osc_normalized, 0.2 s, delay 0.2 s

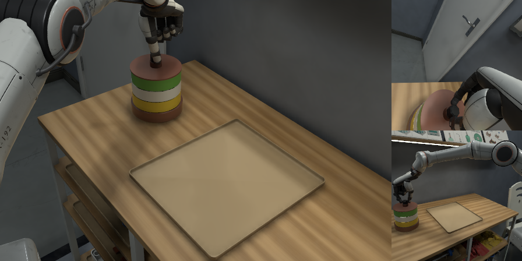R 592 674 932, 3 -1 -100, 46 89 1, 12, tips 12 41 177, 28 86 178, 8 63 108, -14 58 97, -31 57 87. Camera 225 -346 1499, 35 71 -61, 91 -42 3

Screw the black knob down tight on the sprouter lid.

[0.000, 0.000, 0.000, 0.000, 0.000, 0.000, 0.75, -0.006, -0.052, 0.007, -0.014, 0.052, 0.007, 0.000, 0.000, 0.000, 0.000, 0.000, 0.000, 0.000, 0.000, 0.000]
